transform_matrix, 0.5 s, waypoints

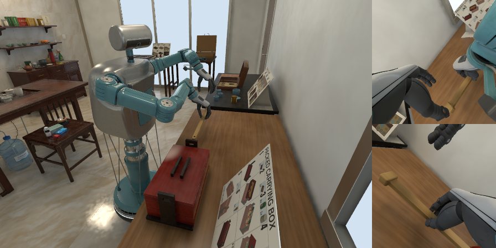R 482 81 148, 0 1 -100, 100 1 0, 15, tips 15 35 126, 22 65 127, 4 65 127. L 470 194 275, 0 0 -100, -97 25 0, 68, tips 15 -5 124, 21 -88 125, 4 -88 126. Base. Camera 697 -975 664, -26 84 -47, 96 28 -3
right matrix: -0.012 1.000 0.000 0.482 1.000 0.012 0.008 0.081 0.008 0.000 -1.000 0.148; gripper: 0.015; thumb: 0.015 0.035 0.126; index: 0.022 0.065 0.127; middle: 0.004 0.065 0.127
left matrix: -0.253 -0.967 -0.002 0.470 -0.967 0.253 -0.003 0.194 0.004 0.001 -1.000 0.275; gripper: 0.068; thumb: 0.015 -0.005 0.124; index: 0.021 -0.088 0.125; middle: 0.004 -0.088 0.126
base: 0.000 0.000 0.000

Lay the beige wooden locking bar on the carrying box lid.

right matrix: -0.021 1.000 0.009 0.480 1.000 0.021 -0.021 0.059 -0.021 0.009 -1.000 0.140; gripper: 0.000; thumb: 0.014 0.049 0.121; index: 0.022 0.059 0.126; middle: 0.005 0.057 0.124
left matrix: -0.253 -0.967 -0.002 0.470 -0.967 0.253 -0.003 0.194 0.003 0.001 -1.000 0.275; gripper: 0.069; thumb: 0.015 -0.005 0.125; middle: 0.004 -0.089 0.126
